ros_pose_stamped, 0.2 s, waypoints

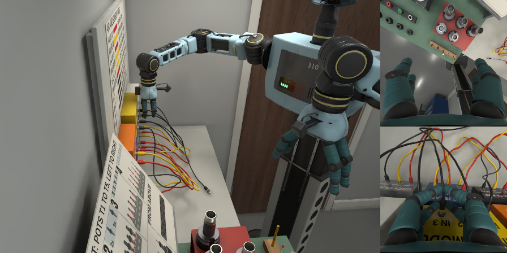R 430 -456 1091, 0 0 -100, 41 91 0, 0, tips 19 -8 130, 19 7 130, -19 10 130, -19 -14 130. L 471 270 1305, 0 0 -100, 0 -100 0, 112, tips 19 66 131, 19 -66 131, -19 -66 131, -19 66 131. Base. Camera 952 484 1646, -54 -68 -49, -80 60 5
right_pose: {position: {x: 0.4303, y: -0.4563, z: 1.0914}, orientation: {x: -0.210, y: -0.978, z: -0.002, w: 0.001}}
right_gripper: {position: 0.0000}
right_thumb: {thumb_x: 0.0187, thumb_y: -0.0084, thumb_z: 0.1300}
right_index: {index_x: 0.0186, index_y: 0.0068, index_z: 0.1298}
right_middle: {middle_x: -0.0186, middle_y: 0.0101, middle_z: 0.1303}
right_ring: {ring_x: -0.0186, ring_y: -0.0145, ring_z: 0.1303}
left_pose: {position: {x: 0.4706, y: 0.2705, z: 1.3054}, orientation: {x: 1.000, y: 0.000, z: -0.001, w: 0.000}}
left_gripper: {position: 0.1117}
left_thumb: {thumb_x: 0.0186, thumb_y: 0.0661, thumb_z: 0.1310}
left_index: {index_x: 0.0186, index_y: -0.0661, index_z: 0.1310}
left_middle: {middle_x: -0.0186, middle_y: -0.0661, middle_z: 0.1310}
left_ring: {ring_x: -0.0186, ring_y: 0.0661, ring_z: 0.1310}
base: {forward: 0.0000, left: 0.0000, turn_left: 0.000}

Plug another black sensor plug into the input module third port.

right_pose: {position: {x: 0.4321, y: -0.4576, z: 1.0908}, orientation: {x: -0.210, y: -0.978, z: -0.002, w: 0.000}}
right_thumb: {thumb_x: 0.0187, thumb_y: -0.0009, thumb_z: 0.1267}
right_index: {index_x: 0.0186, index_y: -0.0029, index_z: 0.1256}
right_middle: {middle_x: -0.0186, middle_y: -0.0009, middle_z: 0.1253}
right_ring: {ring_x: -0.0186, ring_y: -0.0026, ring_z: 0.1254}
left_pose: {position: {x: 0.4713, y: 0.2701, z: 1.3051}, orientation: {x: 1.000, y: 0.000, z: -0.001, w: 0.000}}
